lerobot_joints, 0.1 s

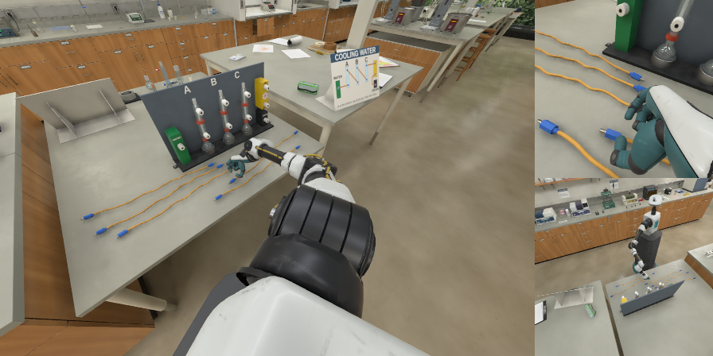R joints 2 55 70 92 -45 -10, 432 -537 43, 12 47 -88, 97 -25 0, 15, tips 17 26 107, 17 68 108, 6 44 74, -10 41 66, -22 39 60. Torso joints 371. Base. Head -64 49. Camera 36 -77 709, 27 -59 -76, -90 -44 2
{"j1.pos": 2.4, "j2.pos": 55.4, "j3.pos": 69.7, "j4.pos": 91.6, "j5.pos": -45.4, "j6.pos": -9.8, "grip.pos": 15, "thumb_x.pos": 16.8, "thumb_y.pos": 25.9, "thumb_z.pos": 106.7, "index_x.pos": 17.2, "index_y.pos": 67.6, "index_z.pos": 107.6, "middle_x.pos": 6.4, "middle_y.pos": 43.7, "middle_z.pos": 74.2, "ring_x.pos": -10.0, "ring_y.pos": 40.7, "ring_z.pos": 66.3, "little_x.pos": -21.5, "little_y.pos": 38.8, "little_z.pos": 59.5, "t1.pos": 370.8, "forward.pos": 0.0, "left.pos": 0.0, "turn_left.pos": 0.0, "pan.pos": -64.1, "tilt.pos": 48.6}

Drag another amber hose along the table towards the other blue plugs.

{"j1.pos": 4.7, "j2.pos": 52.5, "j3.pos": 66.6, "j4.pos": 89.8, "j5.pos": -46.1, "j6.pos": -12.2, "grip.pos": 16, "thumb_x.pos": 17.2, "thumb_y.pos": 25.2, "thumb_z.pos": 106.7, "index_x.pos": 17.3, "index_y.pos": 68.0, "index_z.pos": 107.3, "middle_x.pos": 6.4, "middle_y.pos": 43.7, "middle_z.pos": 73.8, "ring_x.pos": -10.0, "ring_y.pos": 40.8, "ring_z.pos": 66.1, "little_x.pos": -20.9, "little_y.pos": 38.9, "little_z.pos": 59.0, "t1.pos": 370.7, "forward.pos": 0.0, "left.pos": 0.0, "turn_left.pos": 0.0, "pan.pos": -64.0, "tilt.pos": 48.6}
